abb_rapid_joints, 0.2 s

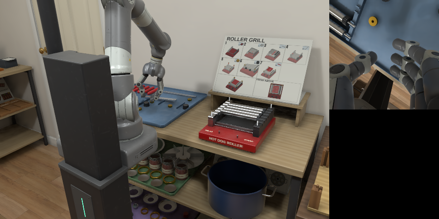R joints -40 15 -23 116 6 69 40, 450 212 115, -16 22 -96, 53 -80 -27, 26, tips 0 -26 176, 30 24 178, 0 24 178, -30 24 178. Torso joints 696. Base. Camera -592 -725 620, 72 58 -39, 61 -79 -5
MoveAbsJ [-39.9,14.6,-23.4,115.7,5.7,68.8,40.0], vmax, fine, tool0;
g_MoveTo 26.0;
Set_thumb [0.0,-25.7,175.6];
Set_index [30.3,23.8,177.9];
Set_middle [0.0,23.6,177.7];
Set_ring [-30.3,24.2,177.7];
Set_torso [696.2];
Set_base [0.0,0.0,0.0];

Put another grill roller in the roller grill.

MoveAbsJ [-43.9,18.4,-18.2,111.0,2.3,69.2,35.3], vmax, fine, tool0;
g_MoveTo 26.4;
Set_thumb [0.0,-26.1,175.7];
Set_index [30.3,23.1,177.8];
Set_middle [0.0,23.7,177.6];
Set_ring [-30.3,24.3,177.7];
